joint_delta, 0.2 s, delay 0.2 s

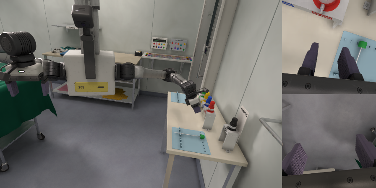R joints 128 38 -104 98 -59 96 -122, 485 -181 1184, 0 0 -100, 0 -100 0, 94. L joints 114 113 -110 118 53 -94 80, 274 672 943, 8 49 -87, 98 -21 -3, 40. Torso joints 259. Base. Camera 1099 101 1464, -88 20 -43, 19 98 7

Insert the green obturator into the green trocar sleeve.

L507380428320686577441500
